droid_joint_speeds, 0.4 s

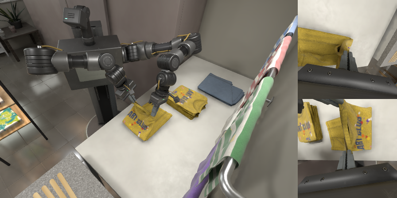R joints 122 -10 -97 100 -50 18 -4, 383 180 996, 1 38 -93, 57 -76 -30, 3. L joints 126 52 -112 119 -63 18 14, 500 266 986, 20 -31 -93, 50 -78 37, 3. Torso joints 624. Base. Camera 995 58 1649, -66 23 -72, 29 96 4

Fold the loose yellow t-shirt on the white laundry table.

[0.00, 0.03, 0.00, 0.03, -0.01, -0.02, 0.03, 1.00, -0.02, -0.06, 0.01, -0.04, 0.01, 0.00, 0.00, 1.00, 0.000, 0.000, 0.000, 0.054]
